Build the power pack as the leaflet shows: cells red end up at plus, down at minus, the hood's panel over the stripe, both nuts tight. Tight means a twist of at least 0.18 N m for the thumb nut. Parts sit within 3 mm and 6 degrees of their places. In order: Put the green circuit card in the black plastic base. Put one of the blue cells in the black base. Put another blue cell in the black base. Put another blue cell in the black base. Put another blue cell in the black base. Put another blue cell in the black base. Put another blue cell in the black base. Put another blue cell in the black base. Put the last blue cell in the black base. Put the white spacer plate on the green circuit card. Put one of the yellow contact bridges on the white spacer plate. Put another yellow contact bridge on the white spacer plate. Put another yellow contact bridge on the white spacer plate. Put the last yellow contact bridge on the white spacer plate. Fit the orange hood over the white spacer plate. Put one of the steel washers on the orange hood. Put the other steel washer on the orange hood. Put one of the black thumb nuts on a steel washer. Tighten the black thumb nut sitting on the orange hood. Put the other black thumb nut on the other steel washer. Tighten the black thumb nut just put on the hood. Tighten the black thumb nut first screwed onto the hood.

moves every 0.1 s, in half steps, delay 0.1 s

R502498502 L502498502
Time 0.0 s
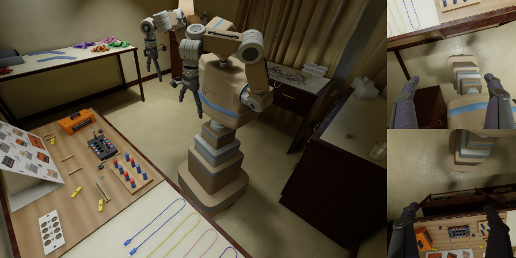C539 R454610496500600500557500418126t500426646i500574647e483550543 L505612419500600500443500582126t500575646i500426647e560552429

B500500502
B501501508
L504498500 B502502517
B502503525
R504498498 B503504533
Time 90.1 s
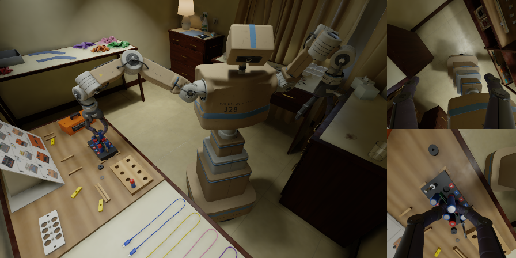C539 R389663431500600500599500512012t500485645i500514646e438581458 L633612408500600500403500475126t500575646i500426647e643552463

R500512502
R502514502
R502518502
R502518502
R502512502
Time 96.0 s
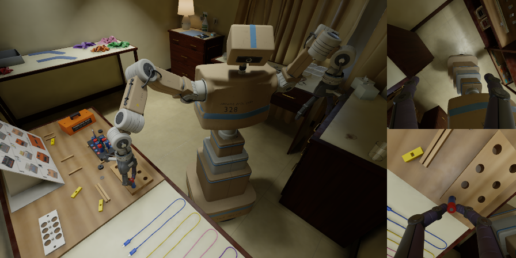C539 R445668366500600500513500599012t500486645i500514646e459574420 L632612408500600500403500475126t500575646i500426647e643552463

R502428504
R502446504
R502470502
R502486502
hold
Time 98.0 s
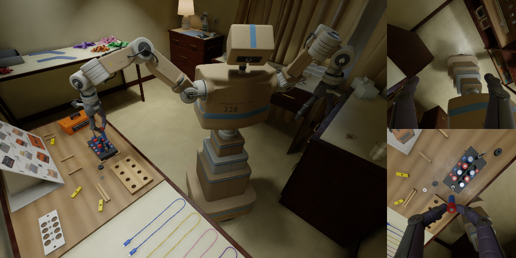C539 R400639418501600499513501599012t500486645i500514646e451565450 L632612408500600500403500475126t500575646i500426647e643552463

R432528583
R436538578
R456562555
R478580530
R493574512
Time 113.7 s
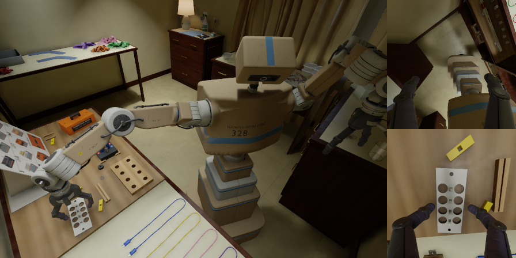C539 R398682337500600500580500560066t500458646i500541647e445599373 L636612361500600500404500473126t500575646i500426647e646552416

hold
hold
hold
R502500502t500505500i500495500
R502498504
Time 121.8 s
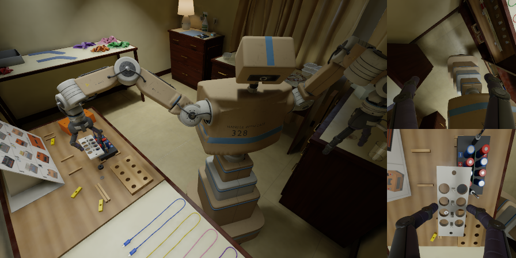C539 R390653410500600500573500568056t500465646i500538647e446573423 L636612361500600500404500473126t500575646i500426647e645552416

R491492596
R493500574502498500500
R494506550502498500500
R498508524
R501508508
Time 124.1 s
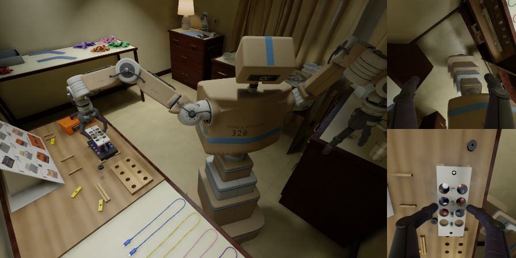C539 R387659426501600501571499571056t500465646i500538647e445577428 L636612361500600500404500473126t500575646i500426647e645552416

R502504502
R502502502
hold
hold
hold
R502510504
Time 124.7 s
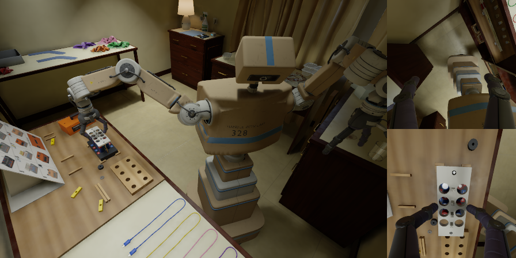C539 R387660426501600501571499571056t500465646i500538647e445578429 L636612361500600500404500473126t500575646i500426647e645552416

R502520504
R502522502
R502516502
R502512502
R502508502
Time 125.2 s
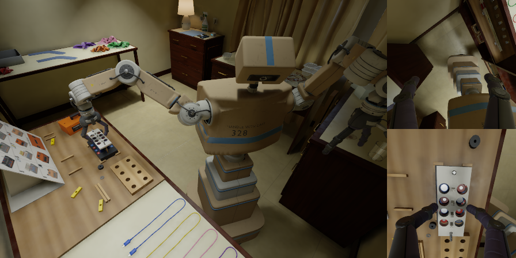C539 R388665426501600501571498571056t500465646i500538647e443580430 L636612361500600500404500473126t500575646i500426647e645552416

R502508502
R502510502
R502508502
R502504502
hold
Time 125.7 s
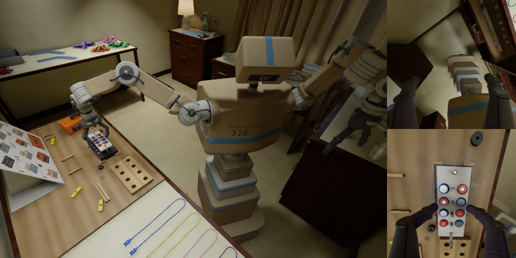C539 R387669426501600501571499571056t500465646i500538647e443582431 L636612361500600500404500473126t500575646i500426647e645552416

R502498502
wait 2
Rt500502500i500497500
Rt500499500i500499500
Rt500498500i500502500
Rt500496500i500504500
Ri500504500
Rt500496500
Rt500497500i500501500
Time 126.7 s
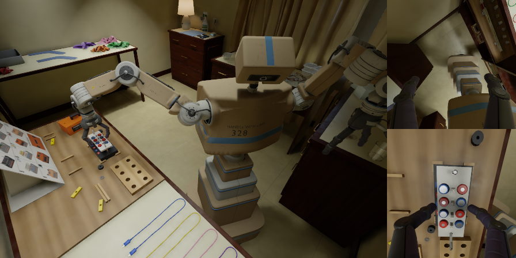C539 R387669426501600501571499571065t500460646i500542647e443582431 L636612361500600500404500473126t500575646i500426647e645552416

Ri500499500
R502486502i500499500
R502466502
R507446488500502500500
R515430465498504500500
R522440439498510500500
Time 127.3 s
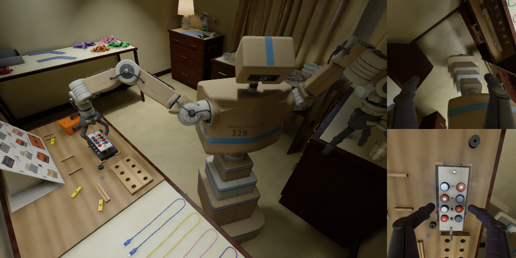C539 R389659423501600501572499570066t500459646i500541647e446576428 L636612361500600500404500473126t500575646i500426647e645552416

R530466418500514500500e505484480
R535488402500516498500
R537500398498516498500
R537508400498516500500
R537516402498516500500
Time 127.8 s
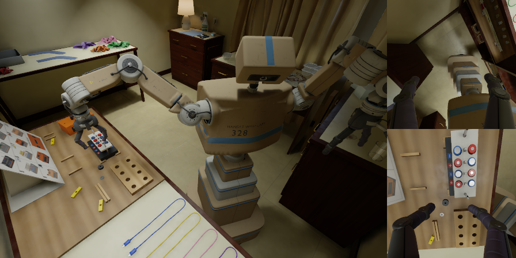C539 R397655400501600501580499560066t500459646i500541647e446574423 L636612361500600500404500473126t500575646i500426647e645552416

R535522404498516500500
R533526406498516500500
R535528404498516500500
R535528404498516500500
R535530404498516500500
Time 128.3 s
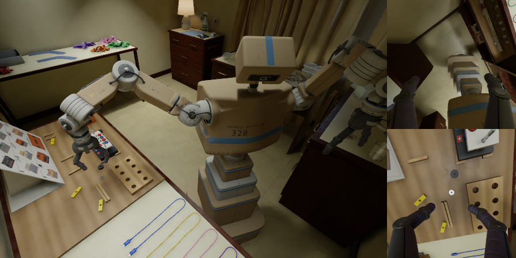C539 R406663374501600500588499547066t500459646i500541647e442579412 L636612361500600500404500473126t500575646i500426647e645552416

R535528406498516500500e493522431
R535530408498516500500e497522426
R533532410498516500500
R527532428498514502500
R517530457498508502500
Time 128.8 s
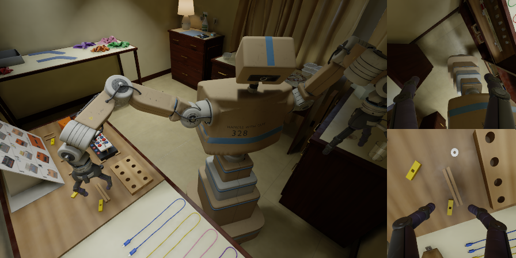C539 R415672349501600501594499534066t500459646i500541647e441586394 L636612361500600500404500473126t500575646i500426647e645552416

R510520479498504500500
R505510492
hold
hold
hold
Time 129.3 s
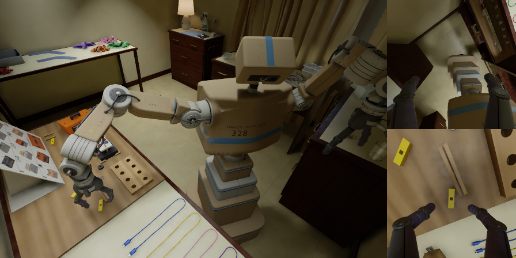C539 R416676344500600500595500531066t500459646i500541647e440589391 L636612361500600500404500473126t500575646i500426647e645552416

R500508502500502500500t500512500i500488500
R500520502500504500500
R500524502t500512500i500488500
R500520502t500512500i500488500
R502516504t500508500
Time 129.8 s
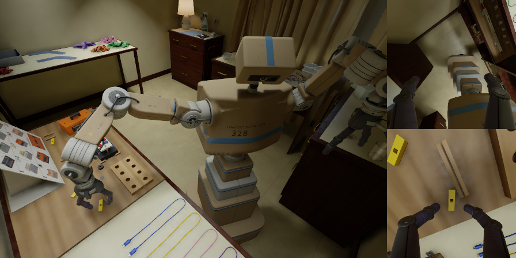C539 R416680344500600500596499529042t500471646i500530647e439592390 L636612361500600500404500473126t500575646i500426647e645552416

R502510504t500504499i500494499
Rt500504500i500496500
R502498504t500503499i500497499
Rt500504499i500496499
Rt500501500i500498500
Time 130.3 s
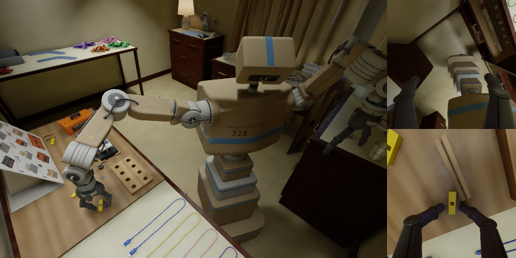C539 R416683344500600500596500529023t500481645i500520646e439593390 L636612361500600500404500473126t500575646i500426647e645552416

Rt500503501i500497501
Ri500497501
Rt500504500i500496500
Rt500505500i500495500
Rt500505500i500495500
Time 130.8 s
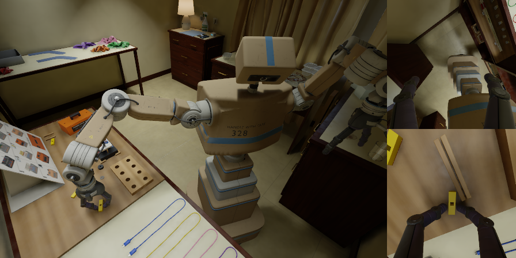C539 R416683344500600500596500529015t500485646i500516647e439593390 L636612361500600500404500473126t500575646i500426647e645552416

Rt500505500i500495500
Rt500501500i500499500
Rt500504498i500494497
Rt500505497i500491496
hold
Rt500506498i500491497
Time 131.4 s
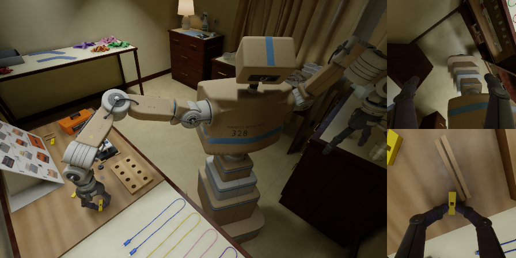C539 R416683344500600500596500529010t500487646i500514646e439593390 L636612361500600500404500473126t500575646i500426647e645552416

hold
hold
R502492502
R502488502
R502476504
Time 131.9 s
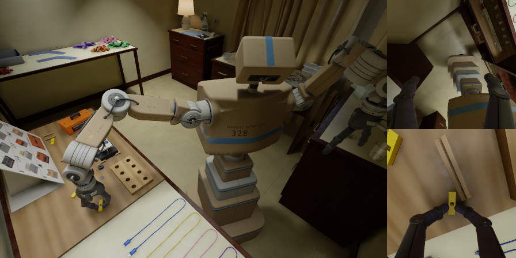C539 R416682344500600500596500529010t500487646i500514646e439592390 L636612361500600500404500473126t500575646i500426647e645552416

R502462504
R502448504
R502440502
R504450502
R504468502
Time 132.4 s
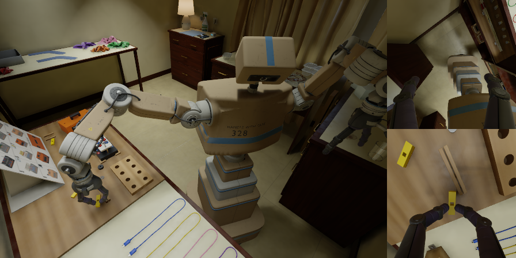C539 R416671344500600500596500529009t500487646i500514646e442585391 L636612361500600500404500473126t500575646i500426647e645552416

R502482504
hold
hold
hold
R492490531500512502500e498490522
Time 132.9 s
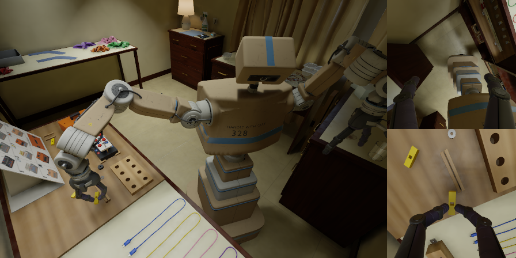C539 R416668344500600500596500529009t500487646i500514646e442584391 L636612361500600500404500473126t500575646i500426647e645552416

R479482563500524502500e497482548
R474474586498530500500
R471474594500534498500
R471474600500536500500
R471474600502536500500e512476559
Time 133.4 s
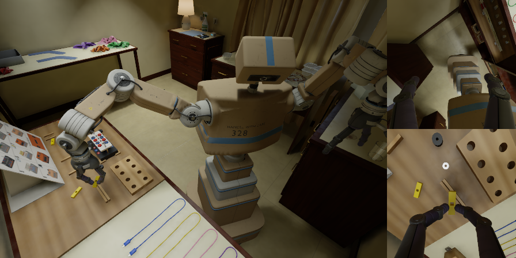C539 R408663367500600499600500499009t500487646i500514646e441580409 L636612361500600500404500473126t500575646i500426647e645552416

R469474598502536500500e514476549
R469472598502538500500e513482545
R469472600500538500500
R469474600500536500500
R469476598502534500500
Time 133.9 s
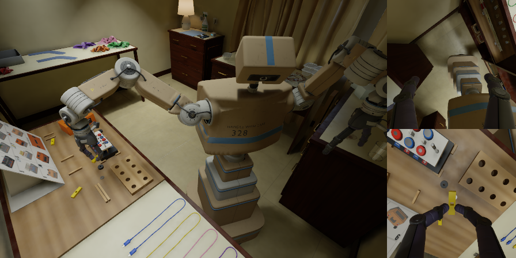C539 R399657393500600499594500466009t500487646i500514646e445576423 L636612361500600500404500473126t500575646i500426647e646552416

R469478600502536500500
R469484600502538500500
R469492598502536500500
R471504592500534500500
R474518584500534502500
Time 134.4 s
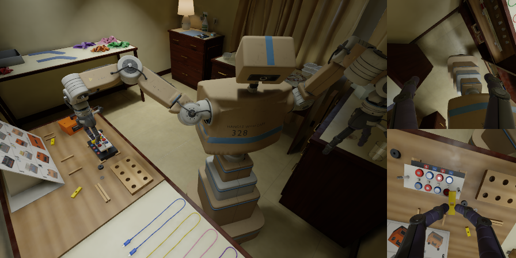C539 R390656418500600499577499437009t500487646i500513646e445577429 L636612361500600500404500473126t500575646i500426647e646552416

R484528551502524502500
R495532520502514500500
R500522504502508500500
R500508502
hold
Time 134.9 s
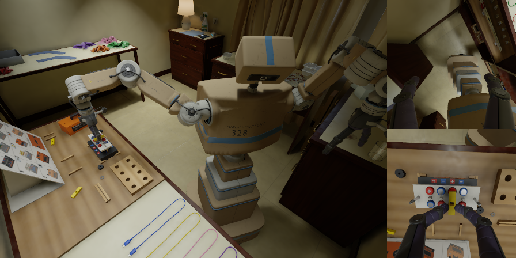C539 R388661423500600500570500429009t500487646i500513646e443582432 L636612361500600500404500473126t500575646i500426647e645552416

hold
hold
R504504502504502500500
R504508502506504500500
R502508500
R502506502
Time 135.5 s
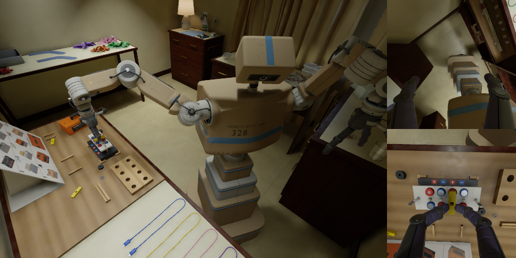C539 R388663423500600503569502428009t500487646i500513646e442583432 L636612361500600500404500473126t500575646i500426647e645552416

R502506502
R502504502
R502504502
R502506502
Ri500493498
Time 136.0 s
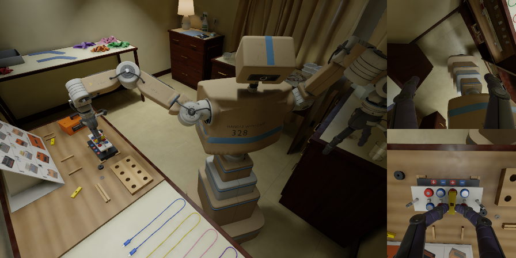C539 R388664423500600503569502428009t500487646i500513646e442583432 L636612361500600500404500473126t500575646i500426647e646552416

hold
hold
Rt500505498i500494498
Rt500502499i500498499
Rt500499500i500501500
Rt500496500i500503500
